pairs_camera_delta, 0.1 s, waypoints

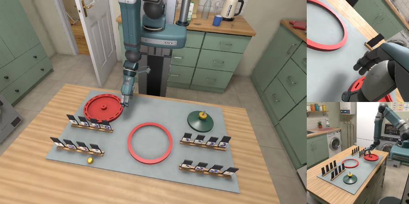R -132 -5 798, -9 69 72, -27 68 -68, 49, tips 15 15 124, 21 78 125, 4 79 125. Base. Camera 1479, 5 -69 -72

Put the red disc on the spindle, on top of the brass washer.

position x=-62 y=-4 z=+8 rotation rx=-0.4 ry=+5.9 rz=+6.1 grip=-1 thumb thumb_x=+0 thumb_y=+0 thumb_z=+0 index index_x=+0 index_y=+0 index_z=+0 middle middle_x=+0 middle_y=+1 middle_z=+0 | base forward=+0 left=+0 turn_left=+0.0
